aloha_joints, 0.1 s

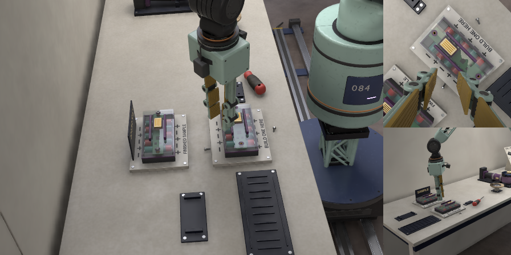R joints 46 29 111 -5 45 11, 477 -497 104, -9 1 -100, 81 59 -7, 42. Torso joints 39. Camera 1418 -556 933, -74 -1 -68, 4 100 -6
[0.808, 0.498, 1.929, -0.084, 0.787, 0.195, 0.24, 0.039]

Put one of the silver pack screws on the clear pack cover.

[0.813, 0.503, 1.922, -0.081, 0.779, -0.154, 0.24, 0.039]
